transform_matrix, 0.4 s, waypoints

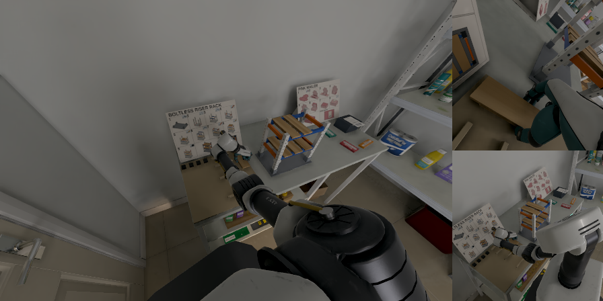R 521 -447 23, 0 0 -100, -17 -99 0, 46, tips 15 16 124, 24 77 125, 6 77 125, -10 40 65, -21 40 58. Base. Camera 61 -47 712, 59 -37 -71, -53 -85 0
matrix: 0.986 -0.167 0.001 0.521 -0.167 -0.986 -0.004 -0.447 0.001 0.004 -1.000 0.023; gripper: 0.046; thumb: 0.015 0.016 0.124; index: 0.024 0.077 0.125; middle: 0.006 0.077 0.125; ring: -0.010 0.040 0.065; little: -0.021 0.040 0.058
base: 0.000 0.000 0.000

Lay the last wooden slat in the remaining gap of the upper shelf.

matrix: 0.986 -0.167 0.000 0.521 -0.167 -0.986 -0.003 -0.447 0.001 0.003 -1.000 0.038; gripper: 0.030; thumb: 0.017 0.040 0.120; index: 0.023 0.064 0.123; middle: 0.006 0.064 0.122; ring: -0.010 0.040 0.060; little: -0.020 0.040 0.054
